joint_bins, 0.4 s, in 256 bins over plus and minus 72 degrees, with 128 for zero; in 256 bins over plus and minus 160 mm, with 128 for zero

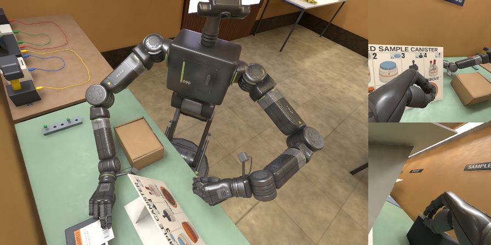R joints 59 30 -92 65 92 40 -19, 670 -108 889, 79 39 -47, 43 20 88, 1, tips 15 37 125, 24 53 126, 6 52 125, -10 40 66, -21 39 60. L joints 64 55 -64 96 117 -55 4, 457 139 1005, -40 -58 -71, -82 58 0, 0, tips 15 -42 124, 24 -51 126, 6 -50 125, -10 -41 60, -21 -40 55. Torso joints 319. Base. Camera 766 97 1648, -65 -10 -76, -31 94 14

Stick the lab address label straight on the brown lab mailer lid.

136 140 133 153 153 116 102 0 129 142 122 127 123 125 127 121 125 128 128 124 128 128 125 128 128 128 128 128 128 128 0 128 128 128 128 128 128 128 128 128 128 128 128 128 128 128 128 128 128 128
